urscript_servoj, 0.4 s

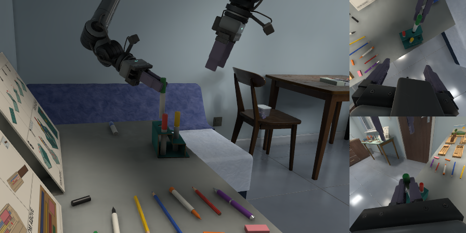R joints 1 55 -61 97 -60 22 159, 61 -157 196, -49 79 -37, 85 53 0, 15. L joints -60 12 -70 125 66 -32 -63, -36 -22 278, 21 -23 -95, -75 -66 0, 94. Torso joints 660. Base. Camera 483 683 362, -48 -84 -26, -88 48 6
servoj([0.0221, 0.9566, -1.0613, 1.6879, -1.0545, 0.3927, 2.7682]) # right
rq_move(215) # right
servoj([-1.0498, 0.2142, -1.2223, 2.1776, 1.1447, -0.5577, -1.1002]) # left
rq_move(1) # left
set_torso([0.660])
set_base([0.000, 0.000, 0.0000])

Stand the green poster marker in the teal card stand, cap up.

servoj([0.0239, 0.9376, -1.0713, 1.6529, -1.0503, 0.3871, 2.7444]) # right
rq_move(223) # right
servoj([-1.0499, 0.2137, -1.2221, 2.1777, 1.1447, -0.5586, -1.1005]) # left
set_base([0.000, 0.000, 0.0004])
